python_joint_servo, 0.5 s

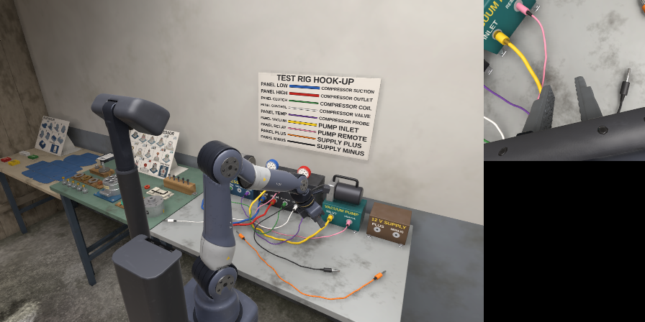R joints 22 12 103 -13 36 24, 464 -195 968, 41 -31 -86, -61 -79 -1, 29. Torso joints 410. Base. Camera -466 -441 1643, 77 49 -41, 52 -85 -3
arm.servo_j([0.385, 0.205, 1.795, -0.221, 0.633, 0.415])
arm.gripper.move(0.029)
torso.move(0.410)
base.move(0.000, 0.000, 0.000)

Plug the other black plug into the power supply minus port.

arm.servo_j([0.438, 0.130, 2.023, -0.518, 0.596, 0.966])
